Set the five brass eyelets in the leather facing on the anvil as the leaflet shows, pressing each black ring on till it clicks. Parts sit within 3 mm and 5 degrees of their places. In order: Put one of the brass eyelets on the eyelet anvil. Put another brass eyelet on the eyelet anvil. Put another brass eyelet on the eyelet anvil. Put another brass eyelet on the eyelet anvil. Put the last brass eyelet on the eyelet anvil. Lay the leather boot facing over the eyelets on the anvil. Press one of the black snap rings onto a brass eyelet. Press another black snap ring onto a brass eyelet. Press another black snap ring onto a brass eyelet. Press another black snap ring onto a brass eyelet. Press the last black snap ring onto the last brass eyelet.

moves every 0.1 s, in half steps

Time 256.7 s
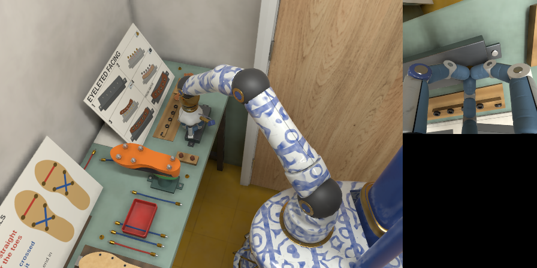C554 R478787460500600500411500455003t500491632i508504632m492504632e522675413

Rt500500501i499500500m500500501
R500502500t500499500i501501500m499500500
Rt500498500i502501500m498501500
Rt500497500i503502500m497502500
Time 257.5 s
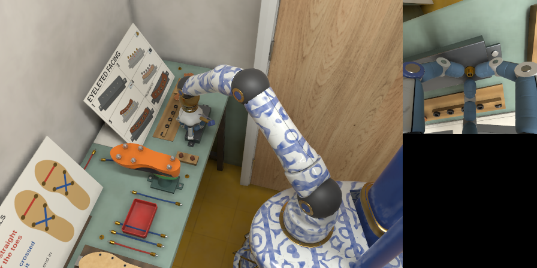C554 R477788460500600500411500455020t500482632i515509632m485509632e522675413

hold
hold
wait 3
R500490496
R499476489
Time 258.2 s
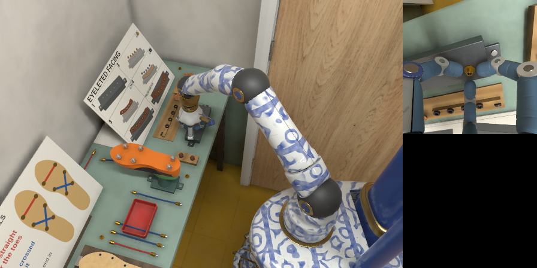C554 R477787460500600500411500455022t500481632i517509632m483510632e522675413

R500470467499500503500
R498478436496500506500
R499488414493500508500
R496494404492500511500
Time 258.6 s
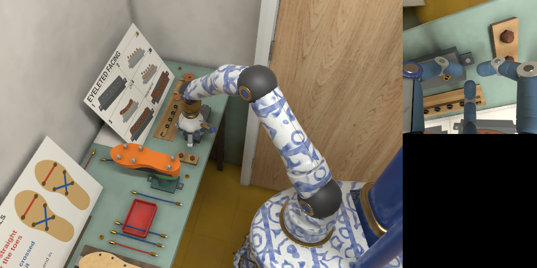C554 R477783446495600497411494455022t500481632i517509632m483510632e525667407

R494500401492500511500
R494504401491500513500
R494506405490500511500
R493506412490500511500
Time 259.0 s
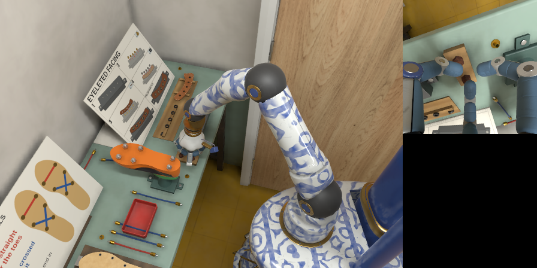C554 R476783428488599493411486456022t500481632i517509632m483510632e528660402

R493504426493500508500
R495502447495500507500
R499500470
R498500487
